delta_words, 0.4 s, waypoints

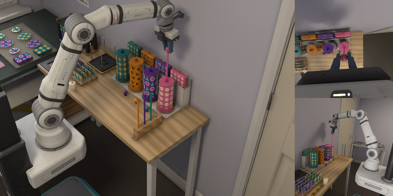R 98 977 1463, 12 99 11, 68 0 -74, 22. Base. Camera 1359, 0 66 75, 100 0 0

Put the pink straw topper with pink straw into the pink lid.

R down 88 tipaway 0 close 10
